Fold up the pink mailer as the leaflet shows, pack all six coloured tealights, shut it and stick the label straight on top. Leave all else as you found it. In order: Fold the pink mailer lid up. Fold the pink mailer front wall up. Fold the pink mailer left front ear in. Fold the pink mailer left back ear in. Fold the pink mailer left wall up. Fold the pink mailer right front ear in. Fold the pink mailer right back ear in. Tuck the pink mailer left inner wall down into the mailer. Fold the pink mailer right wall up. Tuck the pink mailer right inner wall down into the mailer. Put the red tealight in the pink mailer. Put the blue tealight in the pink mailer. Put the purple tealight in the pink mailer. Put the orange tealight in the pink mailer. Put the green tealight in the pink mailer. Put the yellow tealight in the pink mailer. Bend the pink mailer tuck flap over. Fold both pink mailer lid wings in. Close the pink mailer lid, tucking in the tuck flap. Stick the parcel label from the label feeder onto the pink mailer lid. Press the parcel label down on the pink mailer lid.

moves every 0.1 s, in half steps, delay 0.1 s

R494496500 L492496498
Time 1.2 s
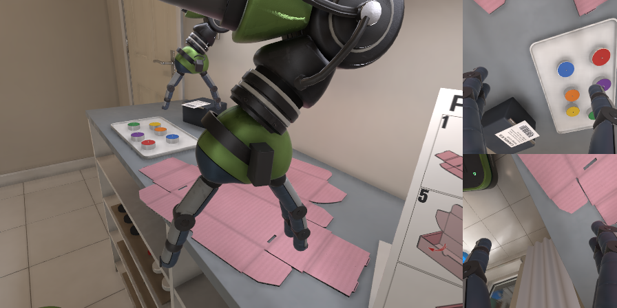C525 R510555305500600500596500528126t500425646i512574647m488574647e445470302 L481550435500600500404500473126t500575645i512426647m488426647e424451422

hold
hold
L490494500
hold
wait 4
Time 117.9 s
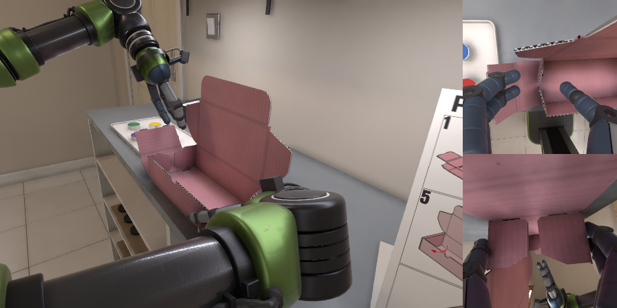C525 R510571341451553569418500442124t500423645i512561646m488569647e454519245 L475548395533594506549488414050t500534646i512467647m488467646e393518342

L420520618471502498500
Ri500495500 L435532594472502497500t500501500
L454548563475500493500
Ri500494501 L474566533477500490500
L487572513481500488500
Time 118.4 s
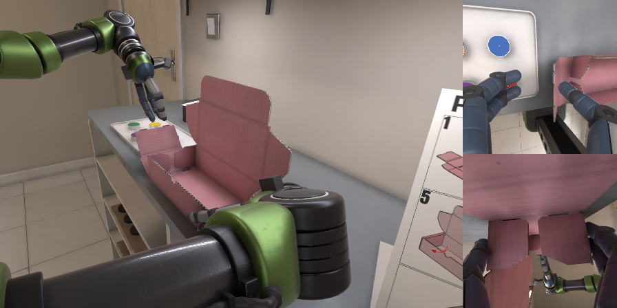C525 R510571342451553569418500442124t500424645i512561646m488569647e454519245 L461554415535593487548470418049t500534646i512468647m488468647e397514359

L494554501487500490500
Rt500503502 L497530498
Ri500494502
hold
L500500497
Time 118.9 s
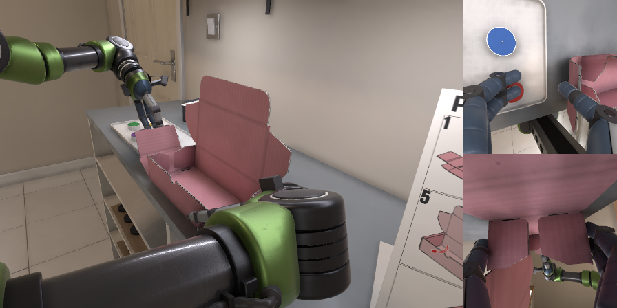C525 R510571341451553569418500442124t500424645i512561646m488569647e454519245 L460564417540589478546460421049t500534646i512468647m488468647e396512363

Rt500503501
L499498494
L496498482500496500500
L494494468500492497500
L503486460499492494500
Ri500493501 L512476459500494490500
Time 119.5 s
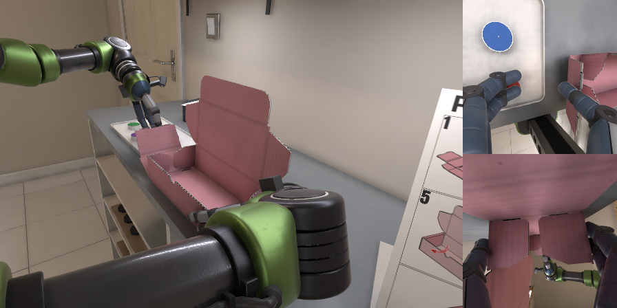C525 R510571342451553569418500442124t500424645i512562646m488569647e454519245 L459563414541589479548460422049t500534646i512468647m488468647e396513361

L522470461503500487500
L526470462502502484500
Rt500502501 L529472462502502484500
Ri500493500 L530474460501502483500
L530478457501502483500
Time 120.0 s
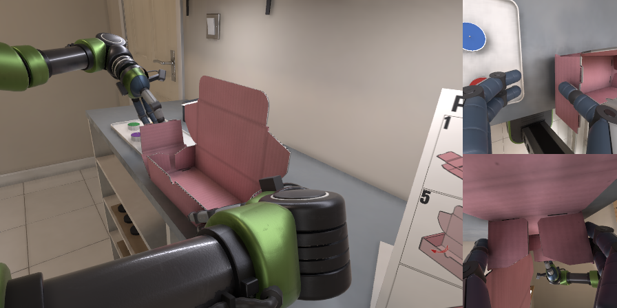C525 R510571341451553569418500442124t500424645i512561646m488569647e454519245 L464558407549585481545457422049t500534646i512468647m488468647e393516353

Rt500503501 L531482456502504481500
Ri500495501 L534484456502504481500
L534488456502504481500
Ri500496501 L534492456502504484500
L534496456502504484500
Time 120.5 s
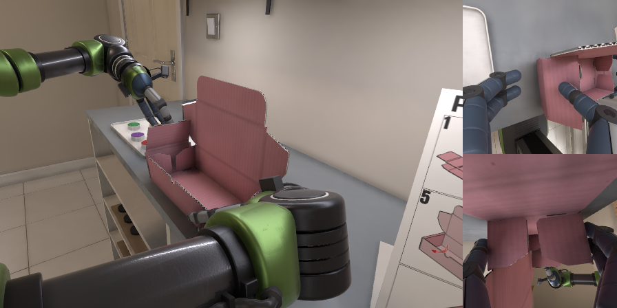C525 R510571341451553569418500442123t500424645i512560646m488569647e454519245 L471555399558579480537453420049t500533646i512468647m488468647e392517348

L535502454502504484500
Ri500496501 L534506456502504484500
L530514460503504482500
L526520467503504482500
Ri500496501 L522528471505502484500
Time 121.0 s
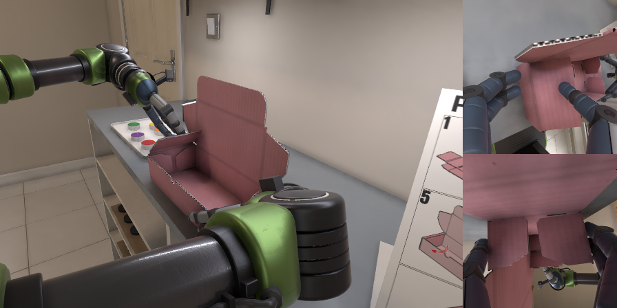C525 R510571341451553569418500442123t500424645i512561646m488569647e454519245 L478556391566573480530450418049t500533646i512468647m488468647e391518343

L518532476505502484500
L512532481507502485500
L507528488505502486500
hold
Rt500502501i500497501
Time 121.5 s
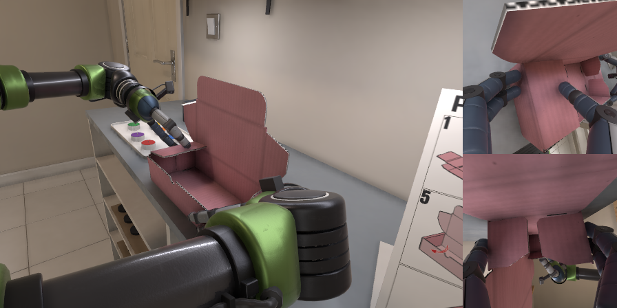C525 R510571341451553569418500442123t500424645i512561646m488569647e454519245 L481562387573566481523450416049t500533646i512468647m488468647e390518341

L498504496
hold
hold
Ri500496500
Rt500501501 L500500497502500501500t500496500
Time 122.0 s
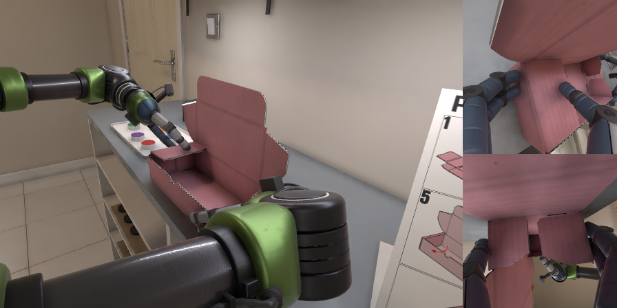C525 R510571341451553569418500442123t500424645i512561646m488569647e454519245 L481562387573565481523451416049t500534646i512468647m488468647e390518341

L503504500509494504500t500495500
Ri500497500 L506506499518488509500
L508510499526482512500t500498500i500502500m500502500
L508510499529478515500t500495498i500505499m500505499
L508510499529476515500
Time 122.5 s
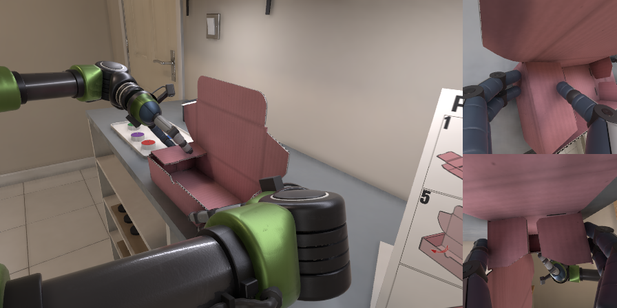C525 R510571341451553569418500442124t500423645i512560646m488569647e454519245 L482564387571570492530460414045t500531646i512468647m488468647e388519338

L507508498529476515500t500495499i500505499m500505499
Rt500503501i500498501 L507506498530476513500
L505506496529476512500t500497500i500503500m500503500
L504504498521482509500t500497500i500504500m500503500
Lm500503500
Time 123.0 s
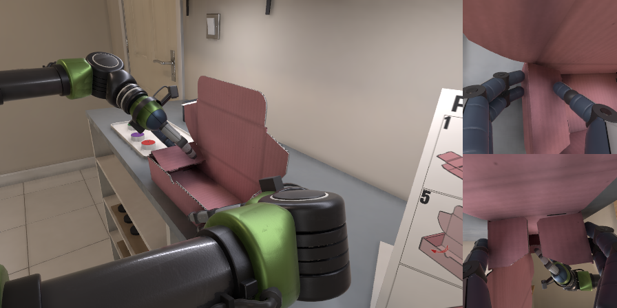C525 R510571341451553569418500443124t500424645i512561646m488569647e454519245 L484566387563576518547481414036t500526644i512473646m488473646e383519330

Rt500502500 Lt500497500i500504500m500503500
Lt500497500i500504500m500504500
Ri500498500 Lt500495499i500505499m500505499
Li500505499
Lt500497500i500504499m500503500
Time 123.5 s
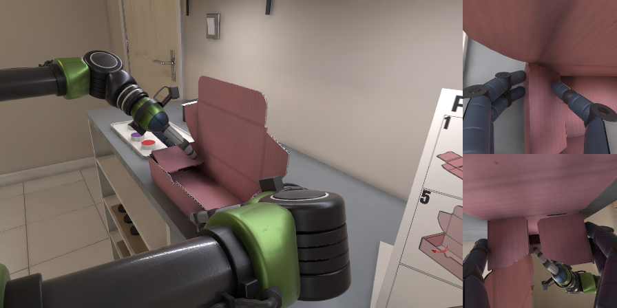C525 R510571341451553569418500442123t500425645i512561646m488569647e454519245 L484566388561576522550484415032t500524644i512475646m488475646e381519328

Lt500500501i500502500m500501501
Rt500501501i500497500 L500500497505496504500t500497500i500504499m500504500
L500504500514488508500t500492498i500508498m500508498
L502506501521480511500t500491497i500509498m500509498
L502508501527474513500t500490496i500511497m500511497
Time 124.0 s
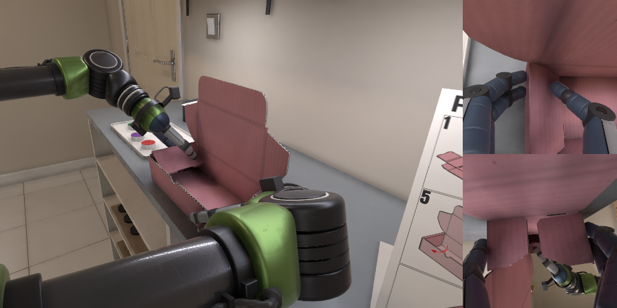C525 R510571341451553569418500443124t500424645i512561646m488569647e454519245 L484566388558577527553489416027t500520644i512477646m488477646e380519328

L503506500524476511500t500492498i500510498m500510498
L501502498518484506500i500509498m500509498
Lt500497500
Ri500498501 Lt500500501i500505500m500504500
Lt500502501i500502500m500502500
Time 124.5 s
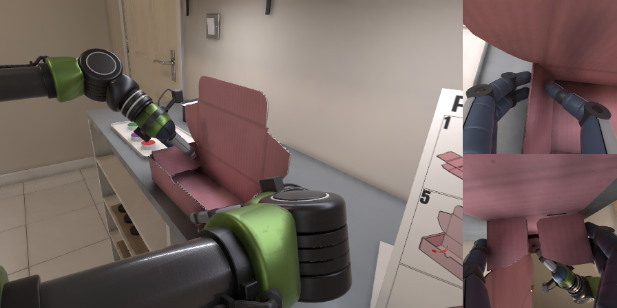C525 R510571341452553569418500443124t500423645i512561646m488569647e454519245 L484567389550575543563503423016t500514643i512482645m488482645e377519326

Lt500503502i500501500m500501501
Lt500504501m500501500
Li500500499m500501500
hold
Rt500503502 L498506503504498498500t500497500i500504499m500504499
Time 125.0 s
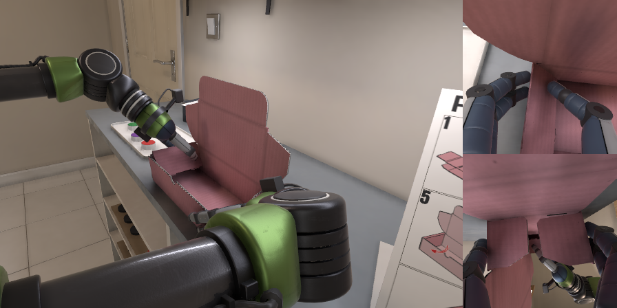C525 R510571341452553569418500443124t500423645i512561646m488569647e454519245 L484567388550575543564503423021t500519644i512480646m488480646e377519325

L494510508510496497500t500492498i500508498m500507498
L493514510510498493500t500491497i500509498m500509497
Rt500503501 L496516509507502490500t500491497i500509498m500509497
L496518509503504487500t500491497
L496520509500506487500
